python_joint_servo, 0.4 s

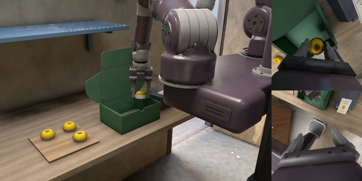R joints 8 7 6 138 35 33 108, 322 -158 324, 6 30 -95, 56 -80 -22, 94. L joints -28 67 -10 96 3 24 162, 470 -30 121, 4 -4 -100, -68 -73 0, 53. Torso joints 829. Base. Camera -308 658 538, 71 -60 -36, -64 -76 0
right.servo_j([0.142, 0.117, 0.102, 2.415, 0.604, 0.571, 1.892])
right.gripper.move(0.094)
left.servo_j([-0.482, 1.173, -0.176, 1.679, 0.045, 0.411, 2.829])
left.gripper.move(0.053)
torso.move(0.829)
base.move(0.000, 0.000, 0.000)

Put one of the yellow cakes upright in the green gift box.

left.servo_j([-0.481, 1.184, -0.171, 1.674, 0.047, 0.400, 2.827])
left.gripper.move(0.052)
